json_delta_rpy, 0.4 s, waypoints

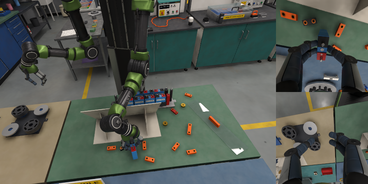R 340 -439 265, 0 0 -100, -31 95 0, 38, tips 0 -28 146, 12 26 147, -12 26 146. L 519 252 103, 2 0 -100, -50 87 -1, 20, tips 0 19 144, 12 -17 146, -12 -18 146. Base. Camera 869 449 859, -68 -26 -69, -30 95 -7

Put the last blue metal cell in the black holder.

{"right": {"position": {"x": -0.8, "y": -0.2, "z": 0.1}, "thumb": {"thumb_x": 0.0, "thumb_y": 0.1, "thumb_z": 0.0}, "index": {"index_x": 0.0, "index_y": 0.1, "index_z": -0.1}, "middle": {"middle_x": 0.0, "middle_y": 0.1, "middle_z": -0.1}}, "left": {"position": {"x": -30.8, "y": -35.0, "z": 146.0}, "rotation": {"roll": 6.2, "pitch": -7.8, "yaw": -27.5}, "grip": 0.04, "thumb": {"thumb_x": 0.0, "thumb_y": -27.4, "thumb_z": -13.8}, "index": {"index_x": 0.0, "index_y": 24.0, "index_z": -11.0}, "middle": {"middle_x": 0.0, "middle_y": 22.5, "middle_z": -9.9}}, "base": {"forward": 0.1, "left": -0.1, "turn_left": 0.0}}
